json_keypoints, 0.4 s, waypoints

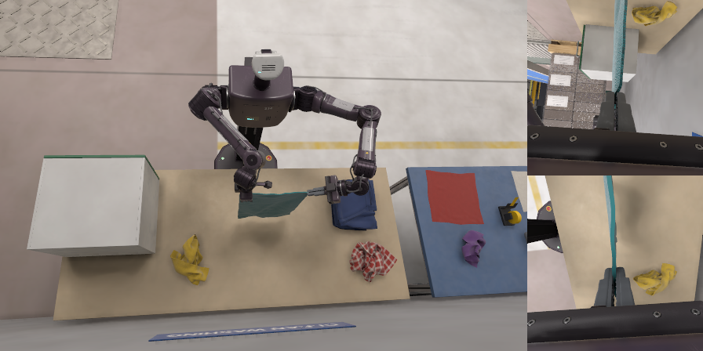R 539 -76 1371, 0 9 -100, 100 -1 0, 3. L 542 196 1381, -1 -88 -47, 100 -1 0, 2. Base. Camera 912 -162 2686, -33 12 -94, 5 99 10
{"right": {"points": [538.4, -86.3, 1490.7, 527.1, -75.8, 1371.2, 550.0, -76.0, 1371.2]}, "left": {"points": [542.8, 301.7, 1437.7, 552.9, 195.6, 1381.4, 530.8, 195.8, 1381.4]}, "base": [0.0, 0.0, 0.000]}

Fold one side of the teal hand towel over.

{"right": {"points": [538.7, -84.7, 1490.8, 528.6, -74.3, 1371.2, 549.1, -74.4, 1371.3]}, "left": {"points": [543.2, 303.3, 1437.3, 552.3, 197.2, 1381.1, 532.0, 197.4, 1381.1]}, "base": [26.1, 96.8, -0.003]}
